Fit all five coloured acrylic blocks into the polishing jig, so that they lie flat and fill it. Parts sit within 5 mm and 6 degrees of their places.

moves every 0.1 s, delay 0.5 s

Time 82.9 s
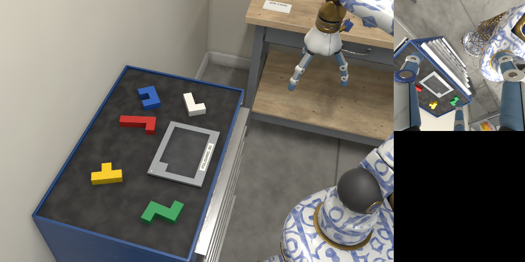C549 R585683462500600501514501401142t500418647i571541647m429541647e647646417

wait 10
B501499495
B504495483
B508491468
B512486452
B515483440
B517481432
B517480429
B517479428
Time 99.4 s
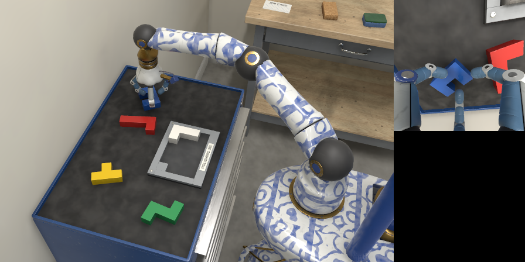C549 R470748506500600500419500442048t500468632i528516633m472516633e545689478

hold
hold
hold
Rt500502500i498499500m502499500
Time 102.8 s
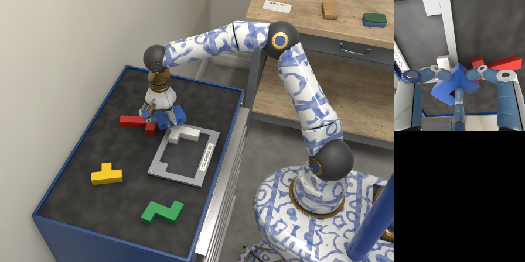C549 R481741470501600501444500583033t500475632i521511633m479512633e558660466

R502507493499505500500
hold
hold
hold
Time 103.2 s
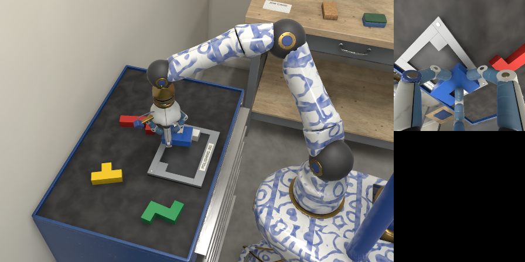C549 R486741454503600501492500600033t500475632i521511633m478512633e560653459

R500500500
R499502500501501500500
R499504500m519489485
R499505500501501500500
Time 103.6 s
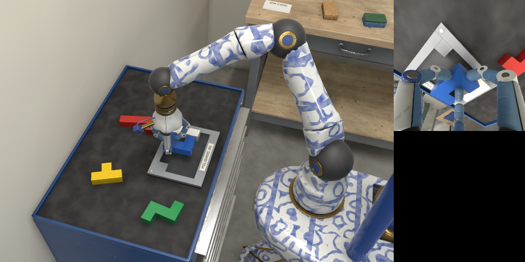C549 R487744451503600500500500600033t500475632i521512633m478512634e560653459

R500505500
R500505500
R500505500
R500505500
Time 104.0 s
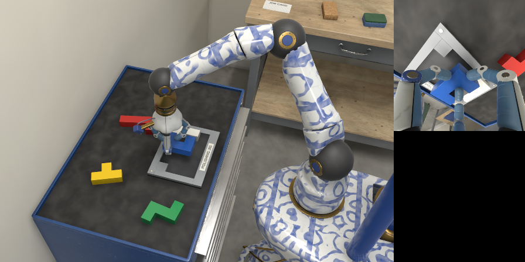C549 R486744451503600500501500600033t500475632i521512633m478512634e560653459

R500505500
R500506500
R500506500
R500505500
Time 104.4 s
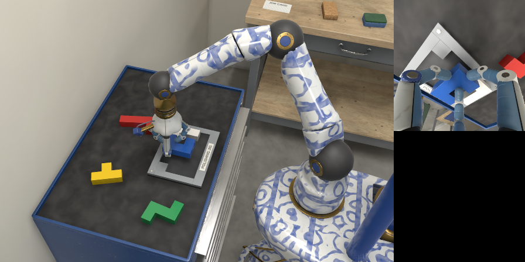C549 R486747451502600501501499600033t500475632i521512633m478512633e559654460

R500505500
R500505500
R501504501
R501502502e501504505
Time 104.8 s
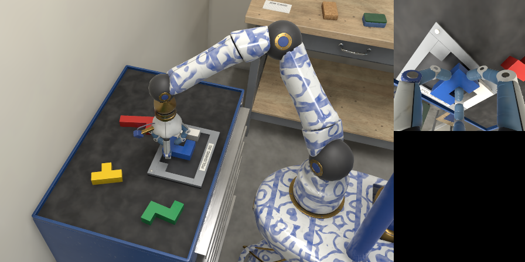C549 R486749451503600501501499600033t500475632i521512633m478512633e558655460

R501501504e502505507
R501500505e502505508
R501500504e501503505
Re500502502
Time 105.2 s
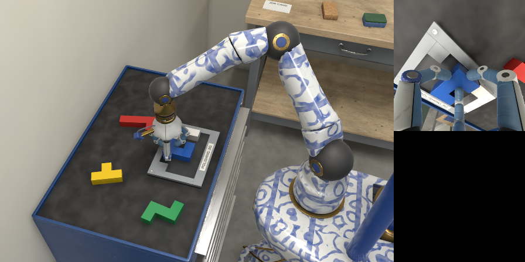C549 R486752451503600501501499600033t500475632i521512633m478512633e557656461

hold
Ri481493488
hold
R499500500
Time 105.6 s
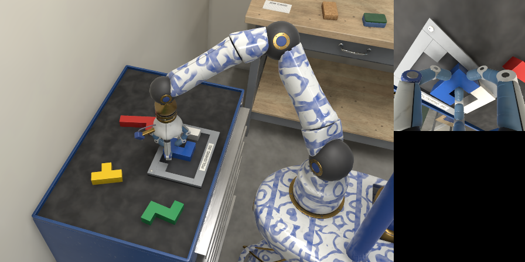C549 R486752453502600501501499600033t500475632i521512633m478512633e558658463

R498500500
R498500499500501500500
hold
R500500500
hold
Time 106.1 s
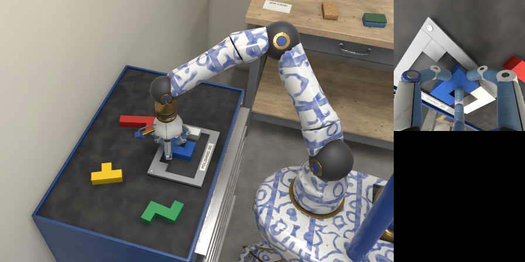C549 R486752453502600501501499600033t500475632i521512633m478512633e558658464

Rt500511494i483493490m518489486
Rt500505498i492497496m509495495
Rt500499500i500500501m500500501
Ri501501500m499501500
Rt500498500i502501500m498501500
Rt500497500i503502500m497502500
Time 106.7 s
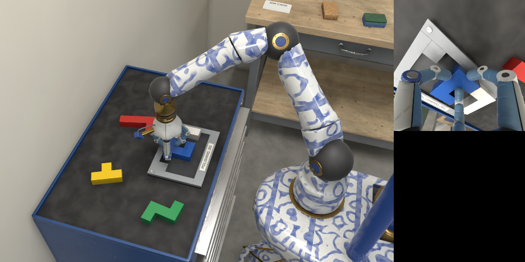C549 R486753453502600501502499600033t500475632i521512633m478512634e558658464

Rt500495500i504502500m496502500
R500500500t500495500i506503500m495503499
hold
Rm498502499
hold
R500495500
R500488500500499500500
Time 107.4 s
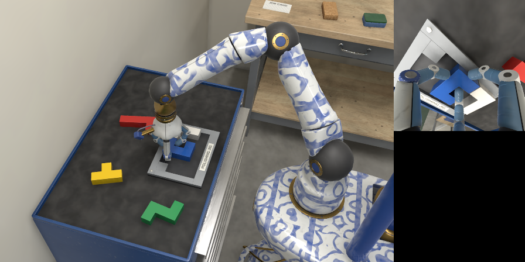C549 R486753453502600501502499600040t500472632i523513633m475514634e558658464

R495482508500489500500
R488480519499474500500
R483486528498463500500
R481494532499457500500
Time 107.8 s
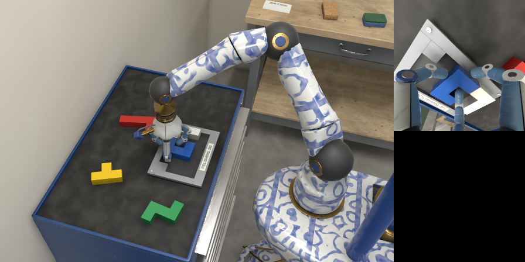C549 R486753453502600501502499600048t500468632i528516633m472516633e558658464

R479500533499454500500
R479502534499454500500
R480504533499456500500
R480507532500459501500
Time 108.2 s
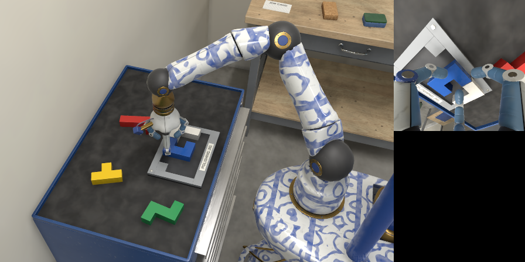C549 R484746457502600501485499599048t500468632i528516633m472516633e559659465

R483509526500469501500
R488508519500479501500
R494505510501489501500
R498502504
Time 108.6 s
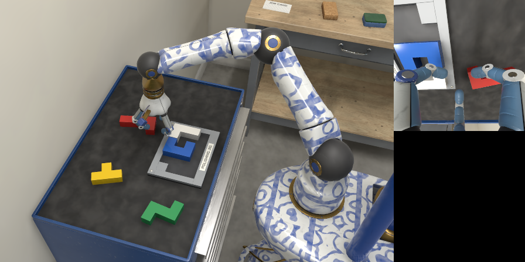C549 R476745471501600500429501570048t500468632i528516633m472516633e554670473

hold
hold
R501505501
R502511502500500501500
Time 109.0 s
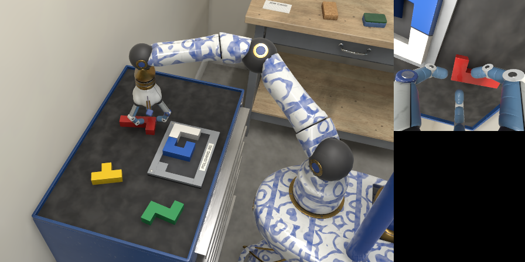C549 R469748482500600499405501531048t500468632i528516633m472516633e549681476

R502515502
R501514500
R500509499
hold
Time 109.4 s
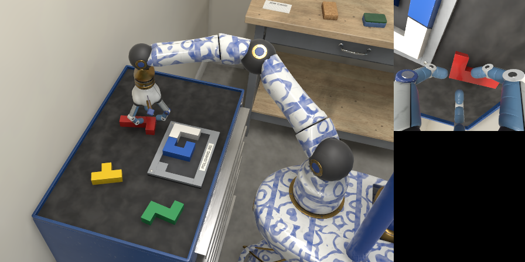C549 R468748483500600500404500528048t500468632i528516633m472516633e548681476

hold
hold
Rt500504500i496498499m505497500
hold
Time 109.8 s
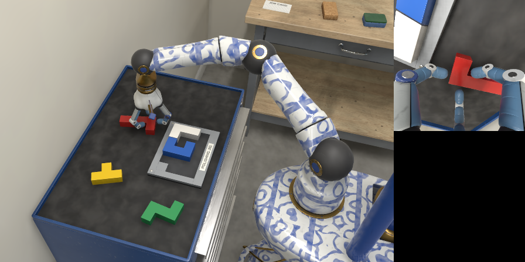C549 R469754483499600500404499528048t500468632i528516633m472516633e549683478

Ri496498500
Rt500503500i496498500m504497500
Rt500506500i496498500m504497500
Ri495498500m504498500
Ri496498500m505498500
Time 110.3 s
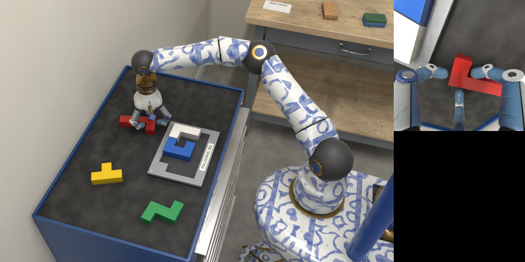C549 R469754483499600500404499528044t500470632i527515633m474515633e549683478

Rt500501499i496497498m504498498
Rt500506496i490493493m511494493
Rt500511493i483490488m517491488
R500496500t500513492i481490487m518490487
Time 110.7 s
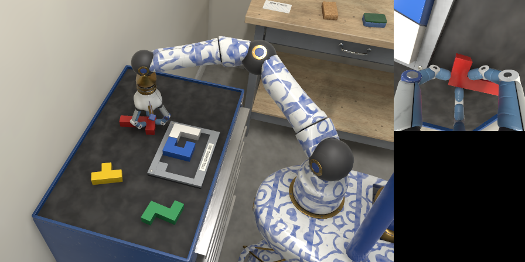C549 R469754483499600500404499528034t500475633i522513633m479512633e549683478

R500489500
R501477498500503500500
R504463494500510500500i482489487
R511463485501520500500
R520477471501530500500
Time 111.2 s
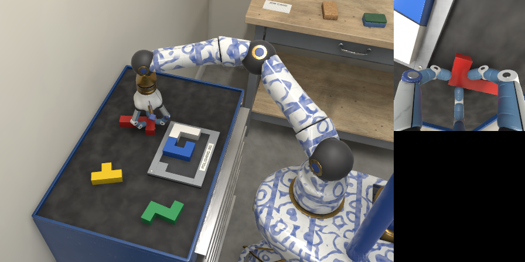C549 R469754483499600500404499528033t500475633i522512633m479511633e549683478

R526492463500537500500
R526498463500539500500
R525500465500540500500
R524500466500540501500
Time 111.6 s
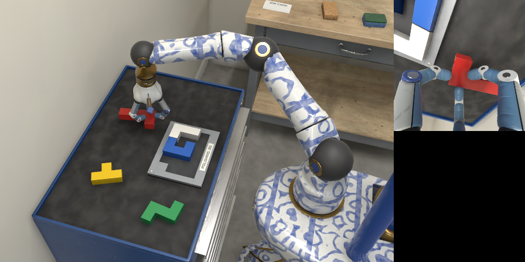C549 R470743482499600500407499537033t500475633i522513633m479511633e550679476

R524500466500540501500e515470477
R524500466499540501500e514471474
R524500466499540500500t500512493m519492487
R525499465500540500500
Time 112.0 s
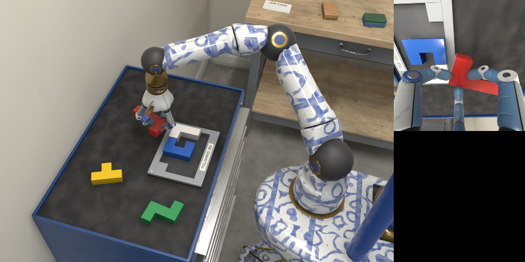C549 R480740467499600502438498578033t500475632i522513633m479511633e558666472

R526499463500538501500
R526500461500535501500
R522504468500527500500
R514508479499515500500
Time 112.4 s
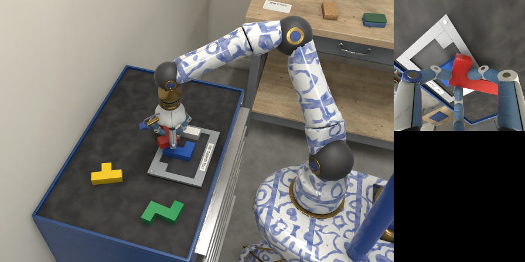C549 R489741452499600502491498600033t500475632i522513633m479510633e565654463

R506508491499506500500
R502504498
hold
hold
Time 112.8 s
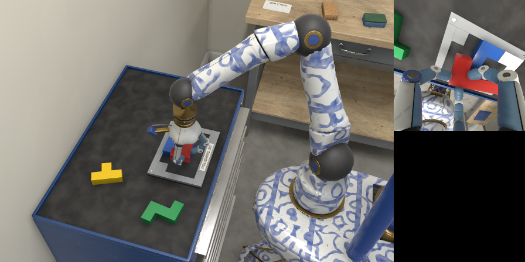C549 R500741437500600503542497591033t500476632i522513633m479511633e571643449

hold
R500501500
R500503498
R500504498499500499500i481488486m519493487
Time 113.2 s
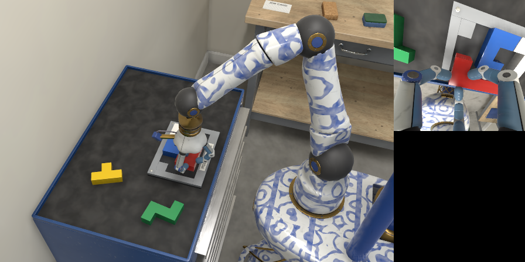C549 R502744433500600502550498586033t500476632i522513633m479511633e572641445

R500504499
R500504500
R500504499
R500505499
R500505500
R500505501
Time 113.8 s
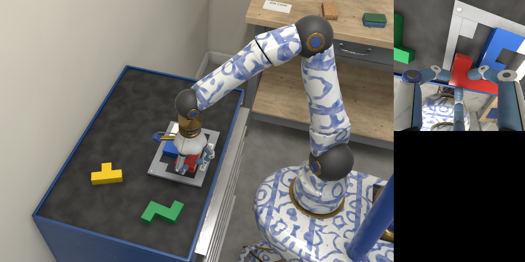C549 R502745433500600502550498586033t500476632i522513633m479511633e571642446

R500505500501499500500
R500506500
R500505500
R500504500
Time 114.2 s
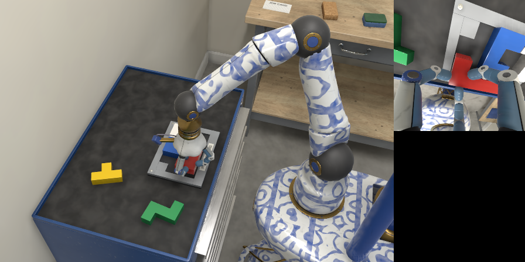C549 R502747432501600501550499586033t500476632i522513633m480511633e569643447

R500504500
R501504499
R501504498
R501504498
